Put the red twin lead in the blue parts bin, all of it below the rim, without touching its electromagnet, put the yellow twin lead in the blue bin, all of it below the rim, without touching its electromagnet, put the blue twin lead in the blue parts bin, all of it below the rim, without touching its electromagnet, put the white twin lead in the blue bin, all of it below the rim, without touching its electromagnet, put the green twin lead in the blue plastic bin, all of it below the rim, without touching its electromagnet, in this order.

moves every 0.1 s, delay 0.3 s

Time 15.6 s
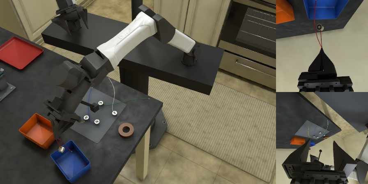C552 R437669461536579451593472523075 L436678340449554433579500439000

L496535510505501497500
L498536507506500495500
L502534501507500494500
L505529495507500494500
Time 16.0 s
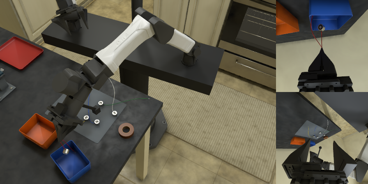C552 R437669461536579451593472523075 L435688343450558435579500439000

L509520489507500496500
L516512480506500497500
L523511473505500497500
L524514472503500497500
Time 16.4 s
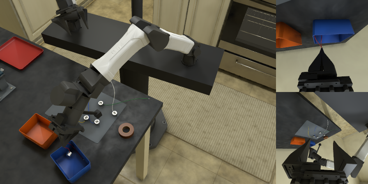C552 R437669461536579451593472523075 L436700343455567441579499439000

L521520478503500497500
L516524485
L509523493502500499500
L505520497502500499500
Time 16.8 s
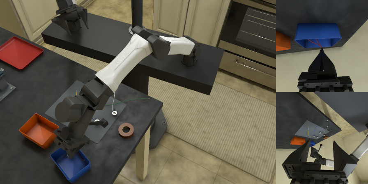C552 R437669461536579451593472523075 L444704334458572445579500439000

L501512498501500499500
L500506499
hold
hold
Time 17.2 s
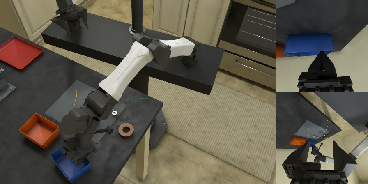C552 R437669461536579451593472523075 L447711332459574447579500439000

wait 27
L501502499500500500513
hold
hold
hold
L501501500
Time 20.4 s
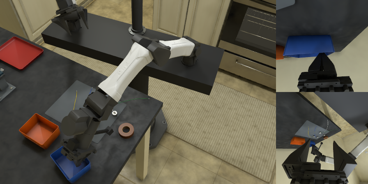C552 R437669461536579451593472523075 L447711331459574447579500439000

L502498502
L505493503501500499500
L508483506
L508470509501500499500
L509457509501500499500
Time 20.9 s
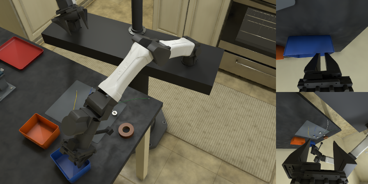C552 R437669461536579451593472523075 L447711332459574447579500439013

L508453508501500499500
L507458506
L505469504
L501482504
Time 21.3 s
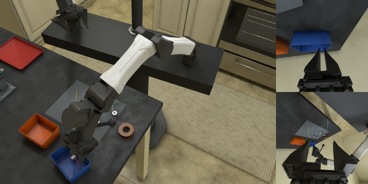C552 R437669461536579451593472523075 L450702336461576449579500439013

hold
hold
hold
L498496505500499501507
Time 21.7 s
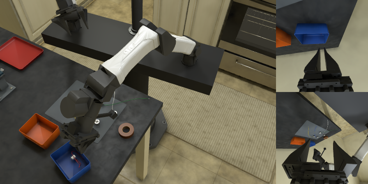C552 R437669461536579451593472523075 L452693337461577449579500439013

L495499513500497500500
L492503524501494500500
L488508536503492499500
L485511547504490498500
L484513554505488497500
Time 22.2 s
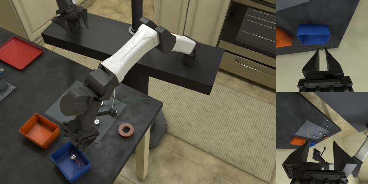C552 R437669461536579451593472523075 L451693340462577449581500441020

L483513557504487498500
L483514556504487498500
L484514554504487498500
L484513554504487498500
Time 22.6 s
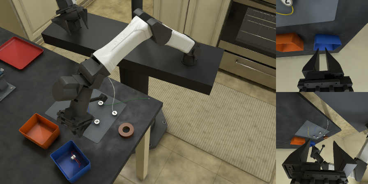C552 R437669461536579451593472523075 L445699358471581448588501452020

L486515552504488497500
L488517547504489497500
L492516536503492497500
L495511524502495498500
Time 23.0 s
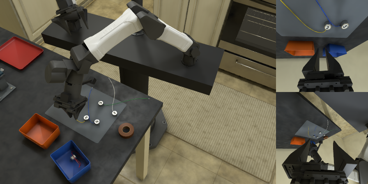C552 R437669461536579451593472523075 L438703378481584449594502467020

L497506513
L498502505
L499501501500499500500
hold
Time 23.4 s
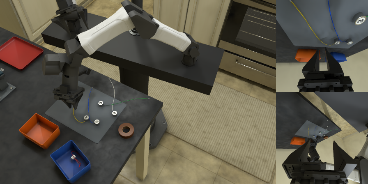C552 R437669461536579451593472523075 L435708390488586450597500476020

hold
L499507498
L499513496500499499500
L497519495500499498500
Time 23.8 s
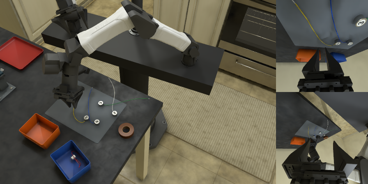C552 R437669461536579451593472523075 L435708391487586450597501477020

L498521494
L499518495499499499500
L500513497
L501511497
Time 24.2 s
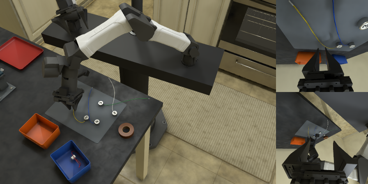C552 R437669461536579451593472523075 L434712389489586451597499477020

L503512497
L503511500
L503510499
hold
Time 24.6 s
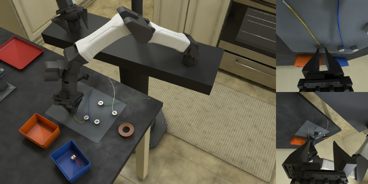C552 R437669461536579451593472523075 L433716389489586450597499477020

L503509499500499499480
hold
hold
L500510500
L501507500
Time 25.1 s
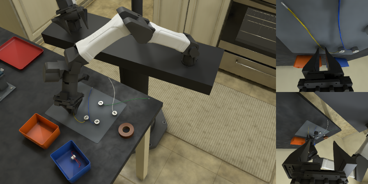C552 R437669461536579451593472523075 L433716389489586450597500477019

L501503500
L502495498
L504485495502500500500
L505479493
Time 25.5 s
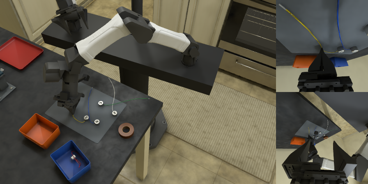C552 R437669461536579451593472523075 L434716388489585449598499478000

L504478494
L502481495
L499486497499500503500
hold
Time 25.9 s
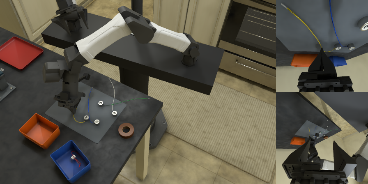C552 R437669461536579451593472523075 L436713387491587451598498478000

L499494498
hold
hold
L504492498
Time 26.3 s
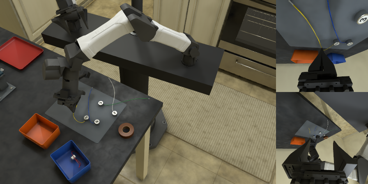C552 R437669461536579451593472523075 L436710386489586450598500478000

L509487497499501501500
L519480496497502501500
L525474496496503502500
L527468495494505502500
L523464494492506502500
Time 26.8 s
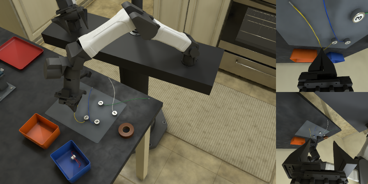C552 R437669461536579451593472523075 L438707386489586449597500477000

L515461494491506502500
L507458494491506503500
L501455489490507503500
L497453483489508504500
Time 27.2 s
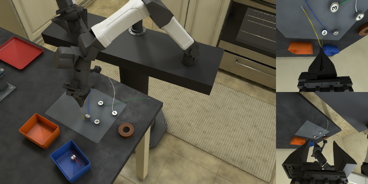C552 R437669461536579451593472523075 L447696384483581444596500471000

L494461474490507504500
L490468464490506505500
L486475455491506506500
L481480448490506506500
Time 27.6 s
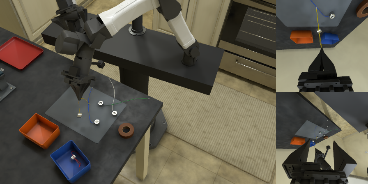C552 R437669461536579451593472523075 L447682380474573437592500462000

L479486445491506506500
L480490444491507505500
L483491448492507504500
L486490453492506504500
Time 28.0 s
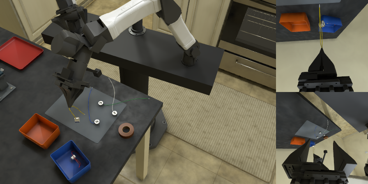C552 R437669461536579451593472523075 L442673364465564431589501455000

L488490461493505504500
L490491468494504504500
L492493476495503503500
L494493483496501503500
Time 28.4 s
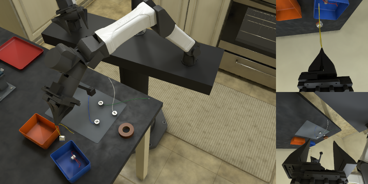C552 R437669461536579451593472523075 L436671346456556429585500448000

L495494489
hold
hold
L499500497499501501500
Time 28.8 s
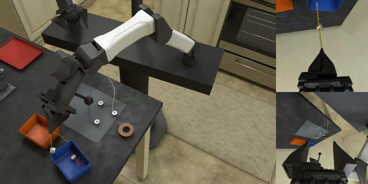C552 R437669461536579451593472523075 L434669338453552428584500445000

hold
hold
hold
hold
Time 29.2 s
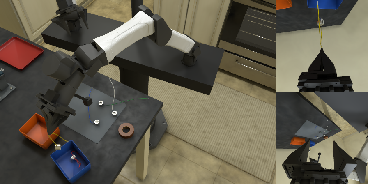C552 R437669461536579451593472523075 L433668338452550428583500445000

L500500498
hold
hold
hold
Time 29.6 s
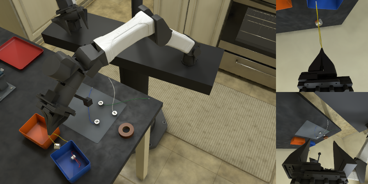C552 R437669461536579451593472523075 L433668338452550428583500445000

hold
hold
hold
hold
